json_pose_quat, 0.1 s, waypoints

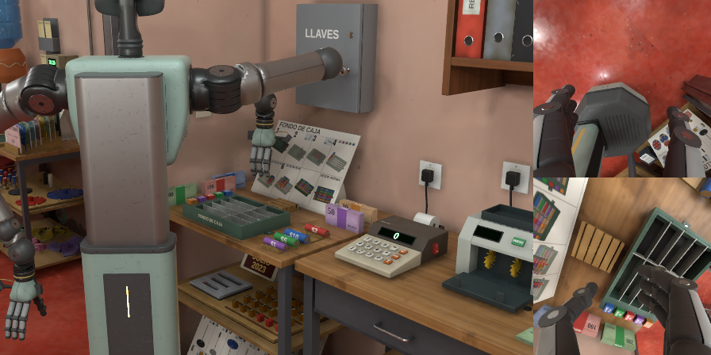R 469 -351 965, 1 3 -100, -95 30 0, 59, tips 0 -45 145, 23 30 147, 0 32 146, -23 30 146. L 134 370 574, 0 0 -100, 97 -25 0, 126, tips 0 76 145, 23 -74 147, 0 -74 147, -23 -74 147. Base. Camera -1659 -319 1518, 96 -2 -26, -2 -100 0
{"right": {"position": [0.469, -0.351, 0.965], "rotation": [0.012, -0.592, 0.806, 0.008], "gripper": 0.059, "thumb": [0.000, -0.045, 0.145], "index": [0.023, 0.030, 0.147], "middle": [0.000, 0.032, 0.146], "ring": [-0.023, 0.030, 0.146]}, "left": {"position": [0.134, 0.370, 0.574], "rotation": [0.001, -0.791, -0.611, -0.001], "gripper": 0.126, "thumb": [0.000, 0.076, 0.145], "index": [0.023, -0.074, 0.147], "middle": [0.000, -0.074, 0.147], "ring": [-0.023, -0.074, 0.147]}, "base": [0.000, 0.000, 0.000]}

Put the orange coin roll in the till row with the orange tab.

{"right": {"position": [0.449, -0.433, 0.964], "rotation": [0.014, -0.421, 0.907, 0.006], "gripper": 0.033, "thumb": [0.000, -0.027, 0.145], "index": [0.023, 0.022, 0.147], "middle": [0.000, 0.021, 0.146], "ring": [-0.023, 0.021, 0.146]}, "left": {"position": [0.134, 0.371, 0.573], "rotation": [0.000, -0.793, -0.610, -0.001]}}
